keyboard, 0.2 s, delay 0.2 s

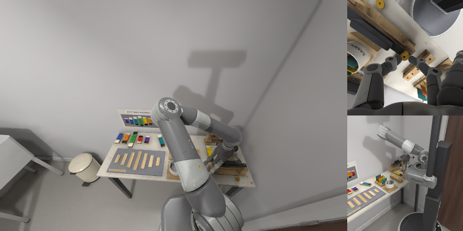R 315 769 381, 0 100 0, -84 0 -54, 17, tips 0 -21 176, 30 125 157, 0 19 178, -30 124 157. Base. Camera 923, 0 67 74, 100 0 0

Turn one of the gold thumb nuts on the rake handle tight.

> d1 q25 x1
